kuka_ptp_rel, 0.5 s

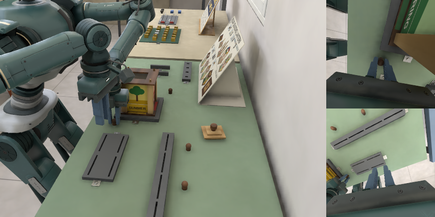R joints 122 78 -104 122 -75 101 55, 345 -334 214, 0 0 -100, -18 -98 0, 18. L joints 99 1 -114 111 -91 65 19, 288 -47 19, 0 1 -100, 100 1 0, 17. Torso joints 404. Base. Camera 564 -963 621, -9 86 -51, 99 11 1

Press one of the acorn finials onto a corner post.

L: PTP_REL {A1 3.41, A2 1.54, A3 4.11, A4 1.49, A5 4.45, A6 2.95, A7 -1.23}
L: GRIP(0.1)
